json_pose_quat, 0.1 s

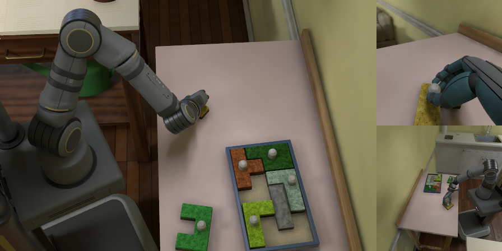R 437 33 41, -6 59 -81, 100 9 0, 16, tips 13 26 104, 18 55 105, 4 55 105. Base. Camera 64 -725 1215, 24 49 -84, 89 -45 -1
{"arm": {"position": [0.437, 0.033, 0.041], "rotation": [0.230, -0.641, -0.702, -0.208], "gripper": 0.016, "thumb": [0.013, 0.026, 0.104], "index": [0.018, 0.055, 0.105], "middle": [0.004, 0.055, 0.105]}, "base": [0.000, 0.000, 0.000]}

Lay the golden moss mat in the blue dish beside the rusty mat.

{"arm": {"position": [0.437, 0.033, 0.044], "gripper": 0.001, "thumb": [0.014, 0.038, 0.100], "index": [0.017, 0.045, 0.102], "middle": [0.004, 0.050, 0.104]}}
